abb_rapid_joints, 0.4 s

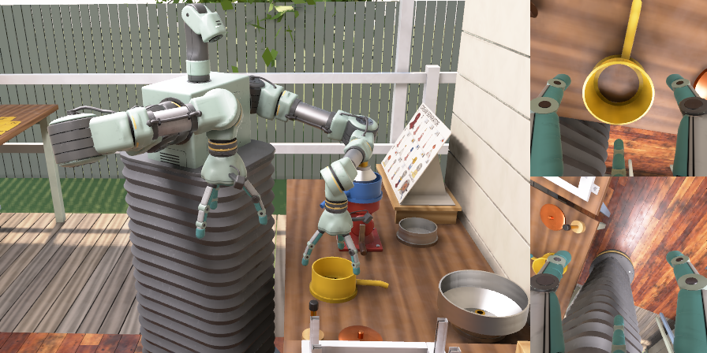R joints 126 70 -110 130 -109 114 -5, 341 -328 349, 0 0 -100, -90 -44 0, 142, tips 0 -81 147, 70 41 147, -70 41 147. L joints 75 18 -96 102 -137 100 36, 439 31 101, 0 0 -100, 95 -32 0, 142, tips 0 81 146, 70 -41 147, -70 -40 147. Torso joints 375. Base. Camera 986 -1193 861, -50 79 -36, 85 53 -1
T_ROB_R: MoveAbsJ [126.3,69.8,-109.7,130.3,-109.0,114.1,-4.9], vmax, fine, tool0;
T_ROB_R: g_MoveTo 142.1;
T_ROB_R: Set_thumb [0.0,-80.6,146.7];
T_ROB_R: Set_index [69.9,40.9,146.8];
T_ROB_R: Set_middle [-69.8,40.6,147.1];
T_ROB_L: MoveAbsJ [74.7,18.4,-95.8,101.8,-137.4,99.5,35.7], vmax, fine, tool0;
T_ROB_L: g_MoveTo 142.1;
T_ROB_L: Set_thumb [0.0,80.8,146.5];
T_ROB_L: Set_index [70.2,-40.6,146.6];
T_ROB_L: Set_middle [-70.5,-40.4,146.6];
Set_torso [375.3];
Set_base [0.0,0.0,0.0];

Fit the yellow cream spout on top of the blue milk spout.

T_ROB_R: g_MoveTo 141.5;
T_ROB_R: Set_index [69.8,41.0,146.9];
T_ROB_R: Set_middle [-69.7,40.5,147.2];
T_ROB_L: MoveAbsJ [73.5,18.5,-96.2,101.1,-138.1,98.5,35.7], vmax, fine, tool0;
T_ROB_L: g_MoveTo 140.3;
T_ROB_L: Set_thumb [0.0,74.8,146.5];
T_ROB_L: Set_index [66.2,-37.6,146.6];
T_ROB_L: Set_middle [-66.5,-38.4,146.6];
